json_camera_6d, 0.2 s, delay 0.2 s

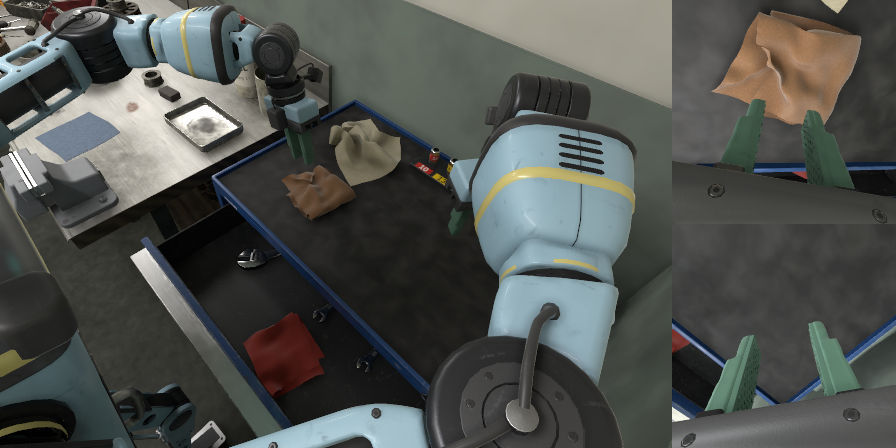R 200 0 568, -4 55 83, 98 -12 13, 40. L -68 -142 787, 15 75 64, 65 41 -63, 31. Base. Camera 761, 1 -63 -78
{"right": {"position": [0.200, 0.000, 0.568], "rotation": [-0.173, -0.826, 0.536, 0.984, -0.125, 0.126], "gripper": 0.040}, "left": {"position": [-0.068, -0.142, 0.787], "rotation": [0.740, -0.520, 0.427, 0.655, 0.412, -0.634], "gripper": 0.031}, "base": [0.000, 0.000, 0.000]}

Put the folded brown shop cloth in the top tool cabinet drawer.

{"right": {"position": [0.200, 0.000, 0.568], "rotation": [-0.173, -0.826, 0.536, 0.984, -0.125, 0.126], "gripper": 0.040}, "left": {"position": [-0.042, -0.119, 0.781], "rotation": [0.766, -0.498, 0.406, 0.638, 0.519, -0.569], "gripper": 0.034}, "base": [0.000, 0.000, 0.000]}
